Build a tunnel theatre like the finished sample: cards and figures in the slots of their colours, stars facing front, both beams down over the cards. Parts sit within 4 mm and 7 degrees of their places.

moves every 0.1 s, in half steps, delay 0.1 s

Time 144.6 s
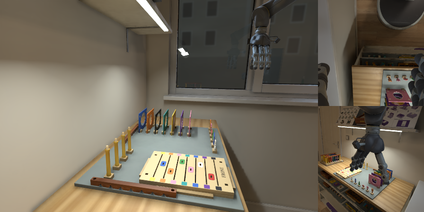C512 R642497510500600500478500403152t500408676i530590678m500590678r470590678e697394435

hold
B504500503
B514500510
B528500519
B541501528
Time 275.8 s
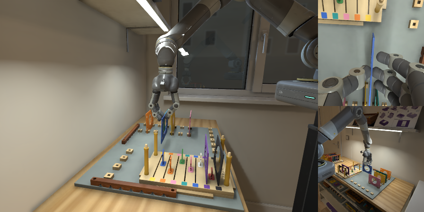C512 R514551433499600502402499520000t500489675i530518678m500510675r470518678e588414441

R599500465e548456477
R586500467e540464478
R570500466e532472479
R549500457500500498500e518482476
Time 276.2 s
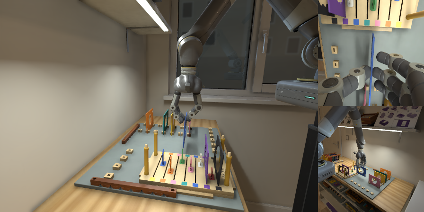C512 R534551425499600503402499520000t500489675i530518678m500510675r470518678e598406436

R533500446
R510500433
R494500422
R482500408500500498500
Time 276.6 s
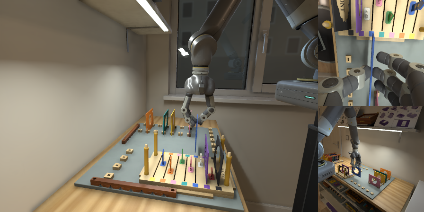C512 R539551412500600503402499520000t500489675i530518678m500510675r470518678e597404429

R478500397
R478500395
R479500400500500500500e467516463
R484500421e472514469
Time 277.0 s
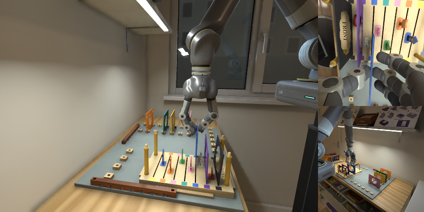C512 R535551390501600504402500520000t500489675i530518678m500510675r470518678e589408419

R489500444e479510477
R493506465e484510485
R497514481e485512492
R497510493e492508497
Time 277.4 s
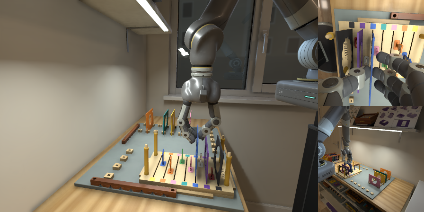C512 R533552378501600504402500520000t500489675i530518678m500510675r470518678e585410415

Re498502500
hold
hold
R502506500502500502500
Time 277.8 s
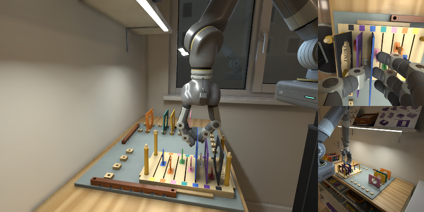C512 R532553378501600504402500520000t500489675i530518678m500510675r470518678e585410415

R504510499504500503500
R502510498
R500510498
R500508498
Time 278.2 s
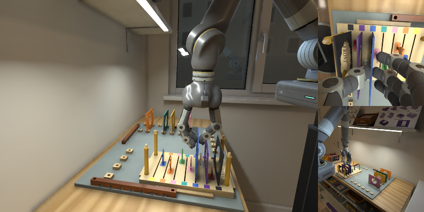C512 R533555378500600505402499520000t500489675i530518678m500510675r470518678e584411414

R500504498
R500504500498500500500
R501508504496500501500
R501512508496500501500
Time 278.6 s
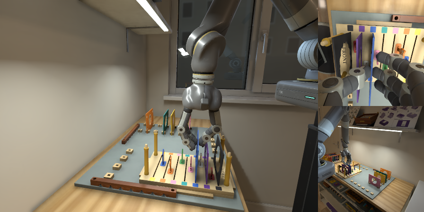C512 R533556378499600504402499520000t500489675i530518678m500510675r470518678e583411414

R503514507496500501500
R501508504
R500502502498500500500
hold
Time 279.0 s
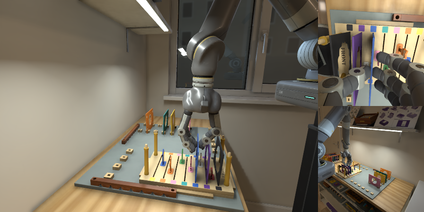C512 R533558379499600502402499520000t500490675i530518678m500510675r470518678e582412416

hold
Rt500495500m500507500
Rt500491500m500506499
Rt500489500m500506499
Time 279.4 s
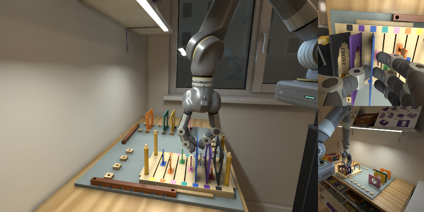C512 R533558379499600501402499520007t500485675i530518678m500515674r470518678e582412416

Rt500493500m500507500
Rt500499501m500504503
Rt500504501m500502503
Rt500508501m500499502
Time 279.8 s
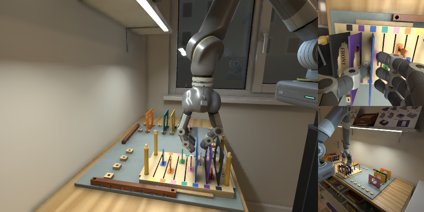C512 R533558379499600501402499520015t500482676i530518678m500520677r470518678e582412416

Rt500509500
Rt500502500
Rt500498500
Rt500495500m500500501
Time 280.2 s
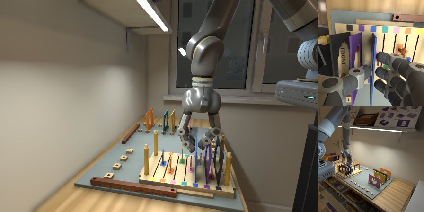C512 R533558379499600501402499520008t500487676i530518678m500518677r470518678e582412416

hold
R500498500
R500482500
R500466502
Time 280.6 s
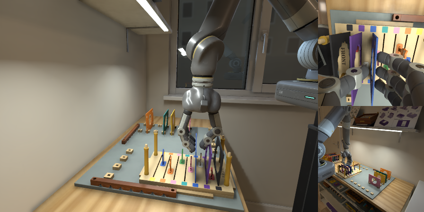C512 R533557379499600501402499520012t500484676i530518678m500519678r470518678e583411416

R499464506
R498470514
R493482529
R491492547
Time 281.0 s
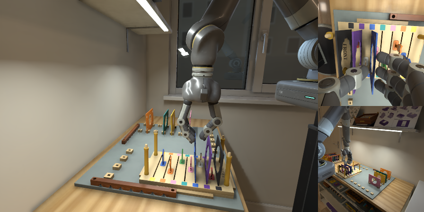C512 R532550382499600501402499520012t500484676i530518678m500519678r470518678e588408418

R485500571e506502539
R480500590e506504550
R478500600
R478500602
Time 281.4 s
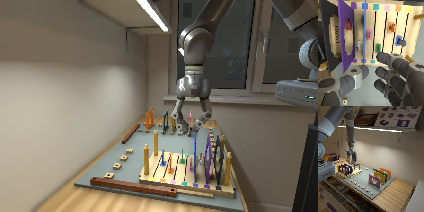C512 R528550400499600501402499520012t500484676i530518678m500519678r470518678e590408428

R480500602
R478500604500500500500
R477500606
R477500606e506518552
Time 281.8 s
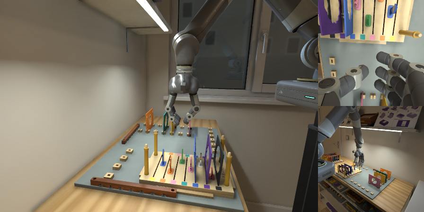C512 R523550423499600501402499520012t500484676i530518678m500519678r470518678e592411438

R478500604500500500500
R480500604
R480500604
R478500602
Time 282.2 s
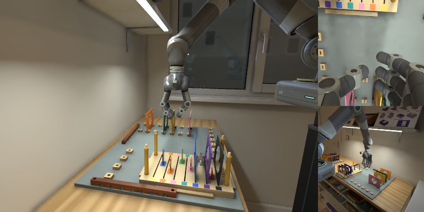C512 R518550449499600500402499520012t500484676i530518678m500519678r470518678e593415449

R478500604
R478500604500500500500e499532546
R478500604e499534546
R479500598e496534540
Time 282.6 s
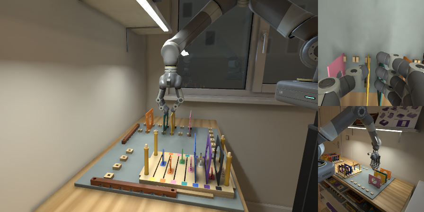C512 R513550472500600500402500520012t500484676i530518678m500519678r470518678e592422458

R483500580
R487502561
R492504539
R497508520
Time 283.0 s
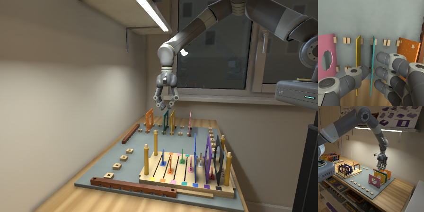C512 R511551483500600500402500520012t500484676i530518678m500519678r470518678e591427464

R499506506
hold
hold
R500500500
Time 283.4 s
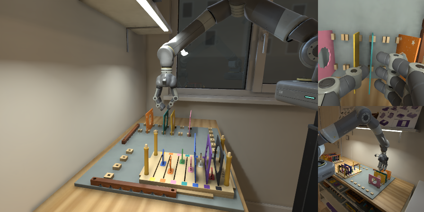C512 R511551484500600500402500520012t500484676i530518678m500519678r470518678e591428464

R500504500
R500518500
R500532498
R500538498
R500534500
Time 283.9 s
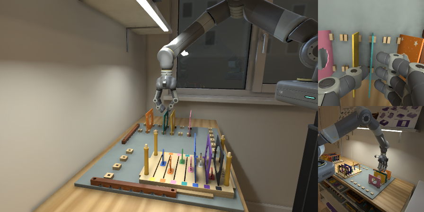C512 R511556484500600500402500520012t500484676i530518678m500519678r470518678e589431465

R500520500
R500506502
hold
hold
Rt500506499m500491499
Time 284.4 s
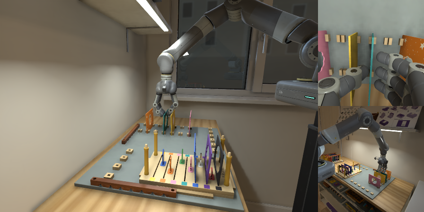C512 R511560484500600500402500520012t500484676i530518678m500519678r470518678e588432466

Rm500487495
Rm500487495
Rm500487494
Rt500504499m500487494
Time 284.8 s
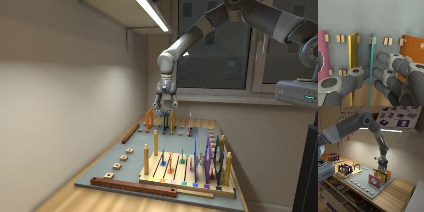C512 R511560484500600500402499520000t500487676i530518678m500510675r470518678e588432466

Rt500506498
Rt500509497
Rt500511496
Rt500513495
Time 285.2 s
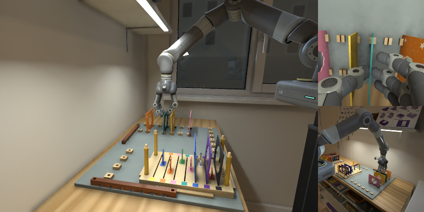C512 R511560484500600500402499520000t500488676i530518678m500509675r470518678e588432466

hold
hold
R500482498
R500464498
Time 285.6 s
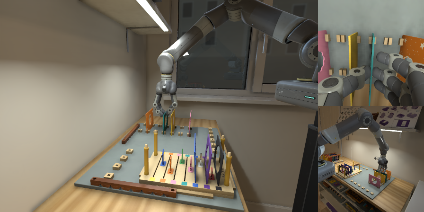C512 R511559484500600500402500520000t500489675i530518678m500510676r470518678e589431465

R501456494
R500464488
R494476475
R490490458e496492487
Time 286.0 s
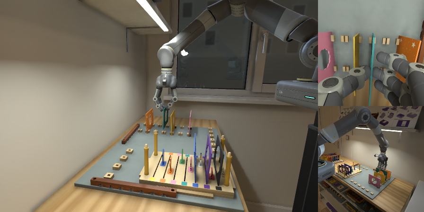C512 R510551481499600500402499520000t500490675i530518678m500510676r470518678e590427462

R486496435e489492480
R483498416e483490469
R481500404e478488460
R479500400502500498500e476490458
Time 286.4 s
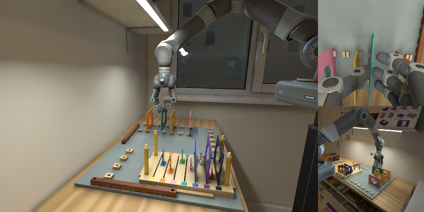C512 R506551461500600501402500520000t500490675i530518678m500510676r470518678e587425456

R482500406
R489500415500500500500
R505498426
R525498433
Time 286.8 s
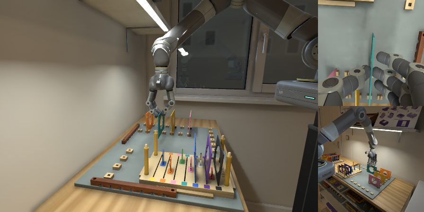C512 R505551445500600501402500520000t500490675i530518678m500510676r470518678e584422448

R546500440500500500500
R563500449
R576498453500500500500
R582498452
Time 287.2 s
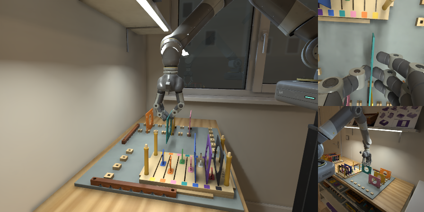C512 R517551433500600502402499520000t500490675i530518678m500510676r470518678e589414442

R574500453e534466477
R560500453500500498500e523474479
R541500448e512482476
R520500436e498490471
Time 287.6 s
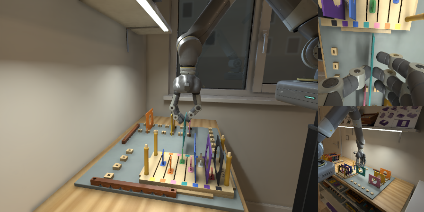C512 R531551422500600502402499520000t500490675i530518678m500510676r470518678e595408436

R502500423e485500467
R487500415502500500500e475504464
R480500406e470510461
R479500400
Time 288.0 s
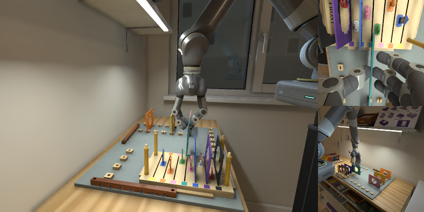C512 R529551404500600503402499520000t500490675i530518678m500510676r470518678e590408428

R481500402
R482500408
R485500427500500500500
R490502448
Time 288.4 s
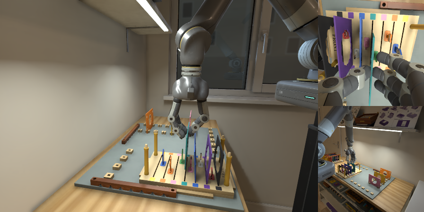C512 R525551384500600504402499520000t500490675i530518678m500510676r470518678e584411419

R492508470
R496512485
R499510494
hold
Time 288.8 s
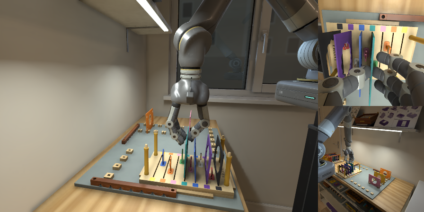C512 R524553380500600504402499520000t500490675i530518678m500510676r470518678e581413416

hold
hold
hold
R502504500502500500500
R504510499
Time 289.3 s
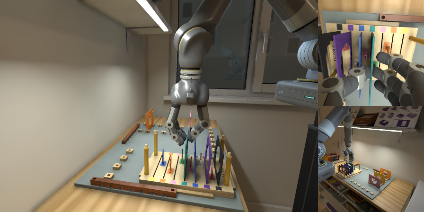C512 R525553380500600504402499520000t500490675i530518678m500510676r470518678e581413416

R504510499502500500500
R502508500
R500506498
R499504496
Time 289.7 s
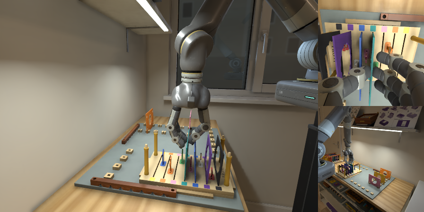C512 R525555379500600505402499520000t500490675i530518678m500510676r470518678e580414415

R500506500498500502500
R501510504496500501500
R503512507496500501500
R501514506496500501500
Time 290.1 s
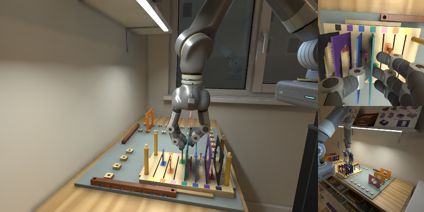C512 R525557380499600503402498520000t500490675i530518678m500510676r470518678e580414416

R501508504
hold
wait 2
Rt500493500m500506499
R500500500t500489500
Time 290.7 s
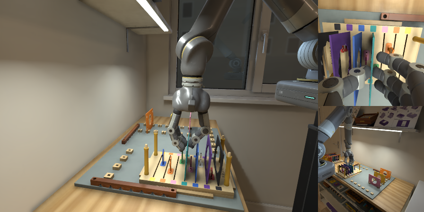C512 R525558380498600502402498520000t500489675i530518678m500511675r470518678e579415417

Rt500489499m500506499
Rt500493500m500508501
Rt500500501m500504502
Rt500505502m500501502
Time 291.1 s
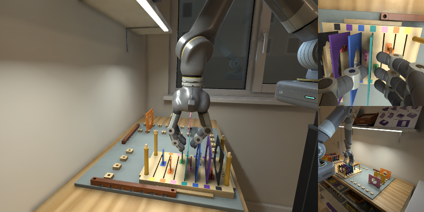C512 R525558380498600502402498520015t500481675i530518678m500519675r470518678e579415417

Rt500508502
Rt500509502
Rt500505500
Rt500498500m500500501
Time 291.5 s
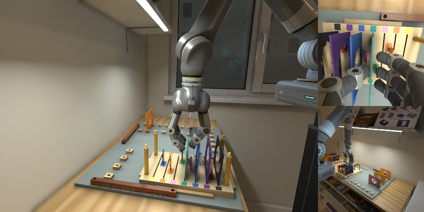C512 R525558380499600502402498520007t500488677i530518678m500518677r470518678e579415417

Rt500495499
Rt500495499m500500501
R500498500
R500482500t500498500e508494511
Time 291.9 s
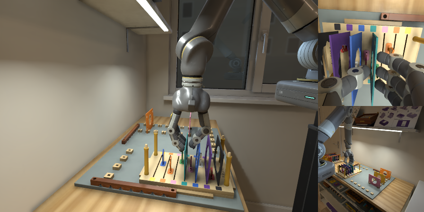C512 R525558380498600502402498520011t500485676i530518678m500519678r470518678e580415417

R500466502e518486515
R500464510e522482512
R503470517e523484510
R505482531e520486517
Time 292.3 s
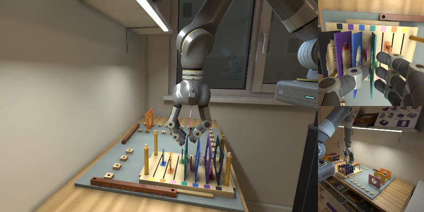C512 R525552382498600502402498520012t500484676i530518678m500519678r470518678e584411420

R509494548e519490523
R513500573498500500500
R518500592
R520498604
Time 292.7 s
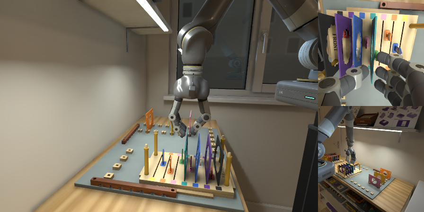C512 R528550394498600501402498520012t500484676i530518678m500519678r470518678e590409427

R520500608500500498500
R520502606
R520500606
R522498607e531498547
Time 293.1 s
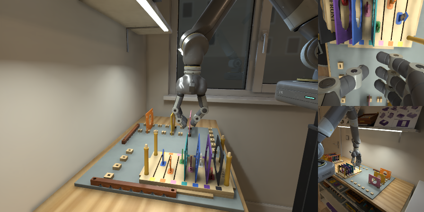C512 R532550418499600501402499520012t500484676i530518678m500519678r470518678e597407436

R522500607
R520502606
R520500606500500498500
R520500604
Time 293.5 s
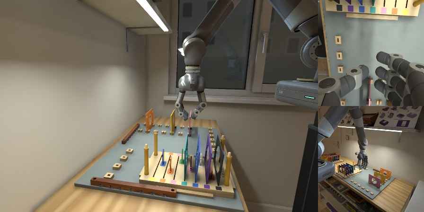C512 R537550441499600500402499520012t500484676i530518678m500519678r470518678e603407446

R520500606500500500500
R520500606
R519500602e525514544
R517500584
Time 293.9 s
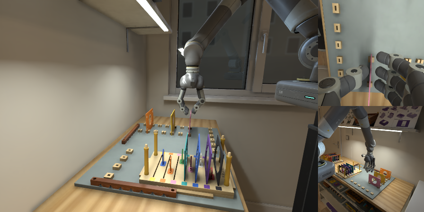C512 R541550464500600500402500520012t500484676i530518678m500519678r470518678e609410455

R512500565
R508504540500500498500
R503508519
R501506508
